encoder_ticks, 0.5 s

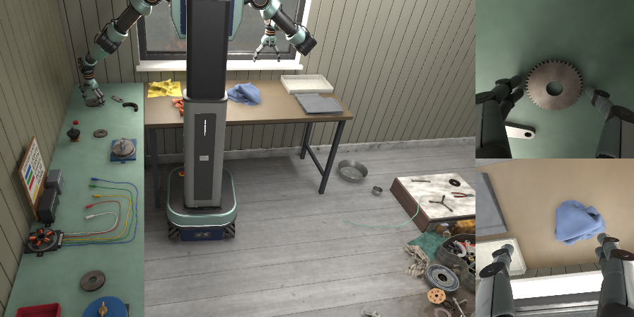R joints -13 52 122 51 -97 -65, 352 -379 271, 0 0 -100, 0 100 0, 126, tips 0 -75 146, 12 74 147, -12 74 147. L joints -2 42 42 56 -55 -158, 272 625 16, 0 0 -100, 50 86 0, 99, tips 0 58 145, 12 -58 146, -12 -58 146. Torso joints 821. Base. Camera -1679 85 1123, 78 -14 -61, -11 -99 8
1902,2642,3436,2629,939,1308,126,0,-75,146,12,74,147,-12,74,147,2024,2531,2523,2681,1420,247,99,0,58,145,12,-58,146,-12,-58,146,821,0,0,2048

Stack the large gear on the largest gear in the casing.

1904,2640,3436,2628,937,1308,126,0,-75,146,12,74,147,-12,74,147,2026,2531,2521,2680,1416,246,78,0,54,145,12,-52,146,-12,-52,146,820,0,0,2048
